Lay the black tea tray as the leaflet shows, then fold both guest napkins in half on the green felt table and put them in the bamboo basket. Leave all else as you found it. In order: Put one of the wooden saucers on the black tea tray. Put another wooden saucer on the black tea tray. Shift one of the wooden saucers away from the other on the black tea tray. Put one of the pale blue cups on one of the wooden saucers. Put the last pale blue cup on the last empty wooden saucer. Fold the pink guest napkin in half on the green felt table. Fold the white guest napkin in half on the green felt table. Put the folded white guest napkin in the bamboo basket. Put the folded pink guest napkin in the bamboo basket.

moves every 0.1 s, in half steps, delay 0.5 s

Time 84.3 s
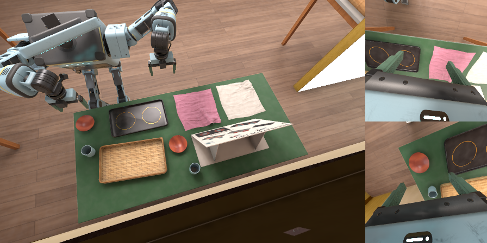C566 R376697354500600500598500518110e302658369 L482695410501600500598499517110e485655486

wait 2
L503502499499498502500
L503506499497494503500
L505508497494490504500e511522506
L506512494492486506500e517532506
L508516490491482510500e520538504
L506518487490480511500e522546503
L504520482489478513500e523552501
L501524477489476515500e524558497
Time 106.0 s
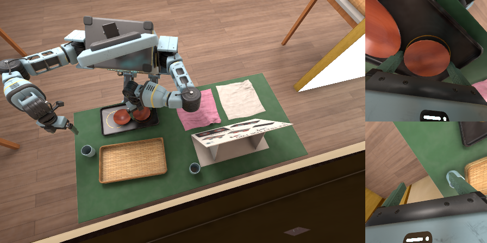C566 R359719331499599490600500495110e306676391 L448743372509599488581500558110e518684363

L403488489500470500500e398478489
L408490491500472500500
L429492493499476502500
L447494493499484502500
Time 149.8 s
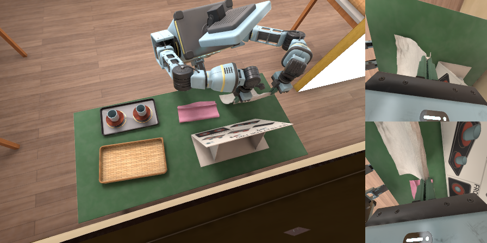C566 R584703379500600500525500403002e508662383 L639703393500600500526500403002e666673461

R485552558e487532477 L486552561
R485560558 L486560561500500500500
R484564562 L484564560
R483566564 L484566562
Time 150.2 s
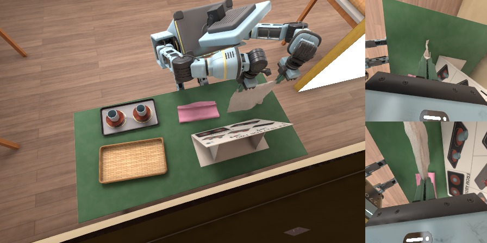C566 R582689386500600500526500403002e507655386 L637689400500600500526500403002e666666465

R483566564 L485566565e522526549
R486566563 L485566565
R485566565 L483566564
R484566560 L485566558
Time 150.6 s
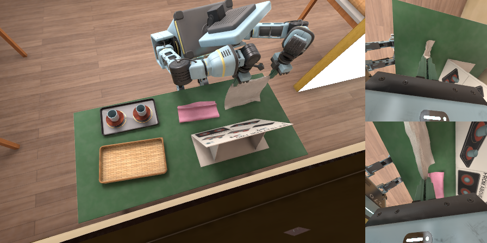C566 R579701399500600500525500403002e505660382 L634701414500600499526499403002e673673475

R491564535494500498500e515510501 L491564535494500498500
R499560504487500496500e510504501 L499562504486500497500
R508552469479500493500 L508552469478500495500
R514546446475500494500 L514544446473500493500
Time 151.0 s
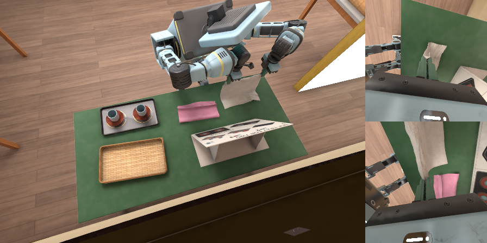C566 R575715413500600500525500403002e506664381 L630715428500600499526499403002e678680486

R513540447473498493500 L513542447473502493500
R511538460475498494500 L511538460477500494500
R506528475483500494500 L506528475482500496500
R503516486491500497500 L503518486489500496500
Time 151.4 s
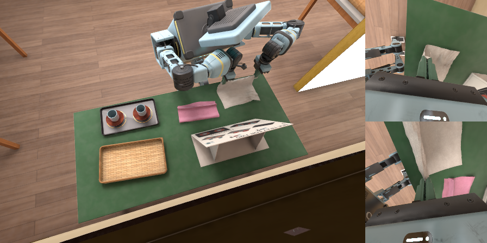C566 R574729418502600493525492403002e508666380 L628729433502600493526492404002e680686492

R502508494 L502506494494500498500
L501500498
R500500500
hold
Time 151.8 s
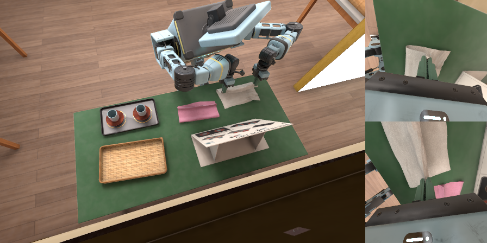C566 R576738408506596474525473407002e510667381 L631738423507597475525474407002e680690492

hold
hold
hold
R504502482 L506504483
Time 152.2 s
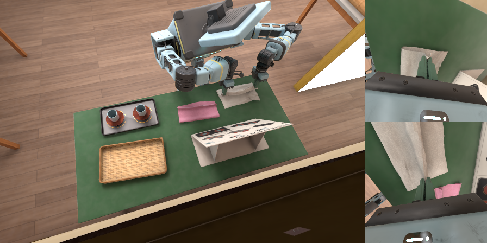C566 R577739407507596472525471408002e511668381 L631739421508596471524470408002e680691492

R510506463500502500500 L510506463
R511508455 L511508453
R511508455 L511508453
R511510461 L509510461
R508516471e499506497 L508514471
R504520489 L504520489
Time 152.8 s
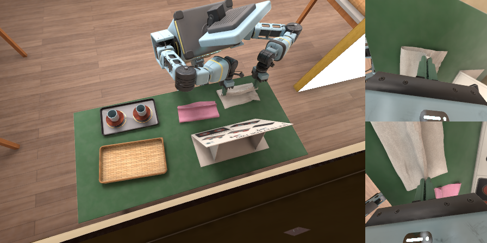C566 R577740404507596472525471408002e510669380 L632740419507596472525471408002e680691490

R499520504 L499522504498502499500
R497514509 L497514508
hold
hold
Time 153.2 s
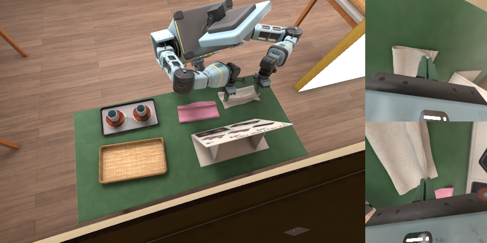C566 R580742395507596472524471407002e508671379 L635742409508596472524471408002e679692484

hold
R501498498500500500540 L503500499500500500540
R501498496500500500540 L503498497500500500540
R501498496500500500536 L501498498500500500538
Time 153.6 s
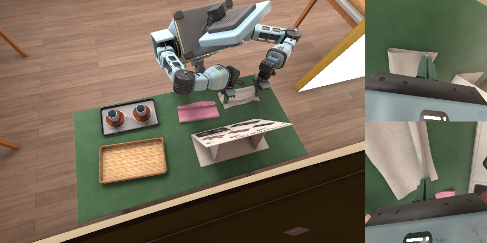C566 R580745395507596472524471407002e509672378 L634745409508595471524470408002e679694484

R501496498 L498496499
R499476502 L499476502
R499456508500500500490 L498456506502500501490
R496458526509500503500 L491458527511500504500
R491470547523500506500 L485470546523500506500
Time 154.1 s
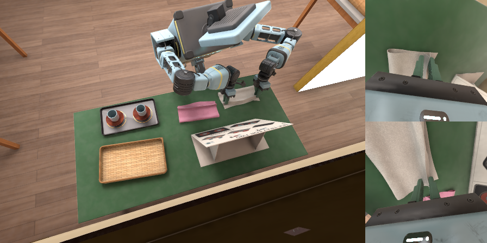C566 R580745395507596472524471407036e509672378 L635745409508595471524470408035e679693484

R489480559529500508500 L480480559529500508500e498478499
R487486563529500508500 L479486563529500508500
R490492556523500506500 L484490554523500506500
R493494540517500506500 L490494537518500504500
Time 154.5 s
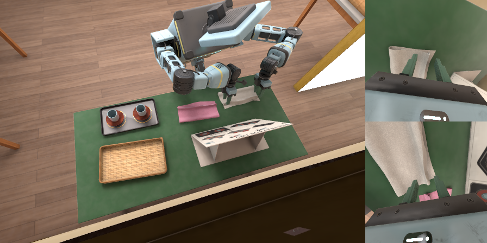C566 R579738398507596475524474407034e508669379 L634738412506596474524474407034e679691485

R496496524511500504500 L492496523512500502500
R497498514 L496498513
R498500506502500501500 L498498506502500501500
hold
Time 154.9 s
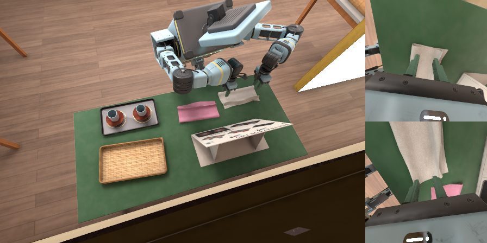C566 R577735409502600493525492403034e508671379 L630735423502600492525492403034e679688485

hold
hold
R487526502504502501500 L496528501504500501500
R476552503506502502500 L493556502506500502500
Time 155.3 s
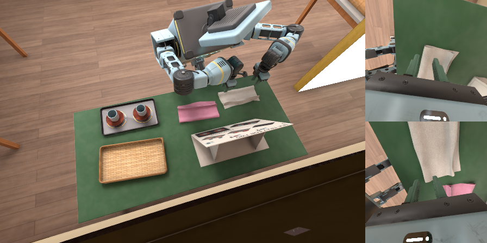C566 R576734414500600499525499403034e508672378 L629734428500600499525499403034e679687485

R479560499e487528487 L496562501
R489554501503500499500e494524492 L496552499502500501500
R496538501e499518496 L497538501e499508496
R498524499 L500524500
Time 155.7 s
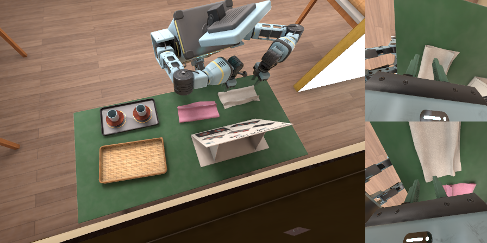C566 R574738414499600501524502403034e508673378 L628738428499600501525501403034e679688485

R500512500 L500510500
hold
hold
R500504500501500503497 L501504498502500501496
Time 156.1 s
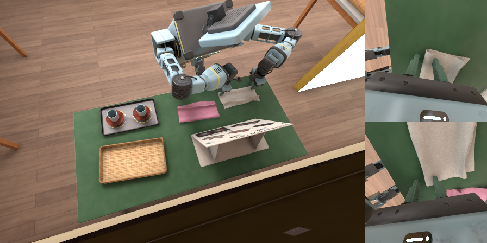C566 R572747414499600503524503403034e506679376 L627748428499600503525503403034e679693483

R501502498501500503492 L501502496502500501492
R501502496
R501502496500500500494 L501502496500500500494
R500502494 L502502494
R501502492502500501491 L503502492500500500492
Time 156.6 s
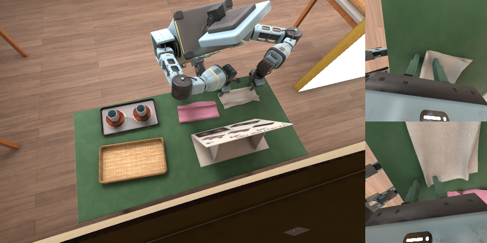C566 R572748414500600502524502403034e507679376 L627748428500600502525502403034e679693483

R503502491 L503502491
R503502492500500500495 L503502491502500501494
R503502491500500500495 L503502491500500500494
R502502488 L503502491500500500495
